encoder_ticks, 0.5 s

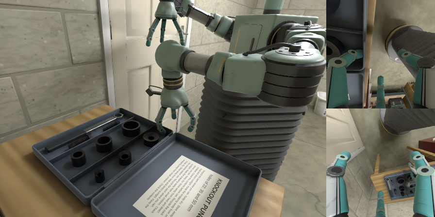R joints 111 19 -83 96 -113 126 126, 450 -43 1028, 0 0 -100, 0 100 0, 142, tips 0 -82 147, 71 41 147, -71 41 147. L joints 82 49 -87 108 -122 109 -71, 438 235 789, -15 -7 -99, -8 -99 8, 88, tips 0 53 147, 44 -25 147, -45 -26 146. Torso joints 248. Camera 574 751 1116, -15 -88 -45, -99 14 5
3308,2262,1104,3138,757,3484,3479,142,0,-82,147,71,41,147,-71,41,147,2976,2606,1057,3277,660,3284,1237,88,0,53,147,44,-25,147,-45,-26,146,248

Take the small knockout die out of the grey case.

3308,2262,1104,3137,757,3484,3478,142,0,-82,147,71,41,147,-71,41,147,3034,2607,1058,3260,685,3326,1195,66,0,34,147,44,-25,147,-30,-17,147,248
